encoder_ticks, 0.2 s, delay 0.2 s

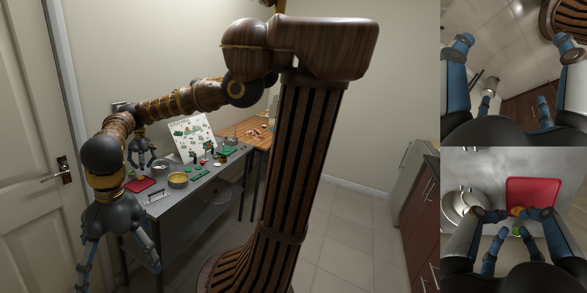R joints 22 77 -109 84 78 -71 32, 696 -33 97, 0 -1 -100, 83 56 -1, 40, tips 0 -30 179, 30 0 179, 0 30 179, -30 0 179. L joints -6 70 99 133 -70 -97 -37, 290 588 239, 0 0 -100, 0 -100 0, 195, tips 0 110 179, 110 0 179, 0 -110 179, -110 0 179. Torso joints 505. Base. Camera -58 900 731, 27 -88 -40, -94 -32 6
2300,2923,812,3002,2934,1242,2414,40,0,-30,179,30,0,179,0,30,179,-30,0,179,1976,2849,3172,3565,1256,942,1624,195,0,110,179,110,0,179,0,-110,179,-110,0,179,505,0,0,2048

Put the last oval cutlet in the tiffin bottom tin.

2276,2916,822,2969,2937,1245,2403,41,0,-30,179,30,0,179,0,30,179,-30,0,179,1977,2849,3172,3564,1256,942,1624,195,0,110,179,110,0,179,0,-110,179,-110,0,179,505,0,0,2048
